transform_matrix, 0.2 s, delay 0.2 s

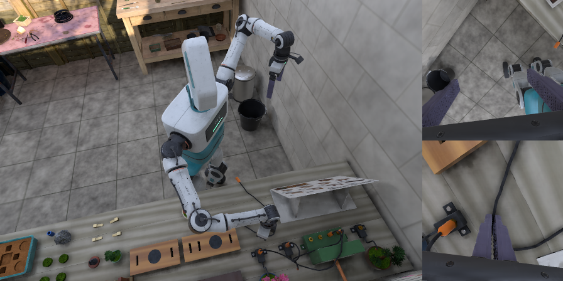R 527 -275 35, 0 -11 -99, -5 99 -11, 5. L 308 314 442, 0 0 -100, 0 -100 0, 128. Base. Camera 495 -592 1273, -31 47 -83, 87 48 -6
right matrix: -0.999 -0.050 0.004 0.527 -0.051 0.992 -0.114 -0.275 0.002 -0.114 -0.994 0.035; gripper: 0.005
left matrix: 1.000 0.000 0.000 0.308 0.000 -1.000 0.000 0.314 0.000 0.000 -1.000 0.442; gripper: 0.128
base: 0.000 0.000 0.000

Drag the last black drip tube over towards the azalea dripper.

right matrix: -0.999 -0.050 0.004 0.530 -0.050 0.989 -0.138 -0.282 0.003 -0.138 -0.990 0.015; gripper: 0.026
